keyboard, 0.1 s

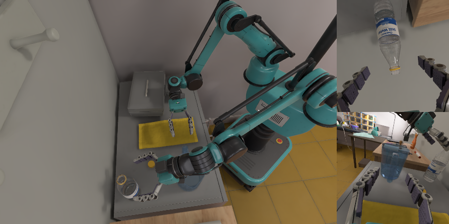R 20 742 417, 12 21 -97, -99 0 -12, 70. L -156 668 187, -89 45 -9, 10 0 -99, 116. Camera 868, -5 81 58, 100 6 0

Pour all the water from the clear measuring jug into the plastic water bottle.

R> d1 f2 s8 x1 L> a10 f1 s1
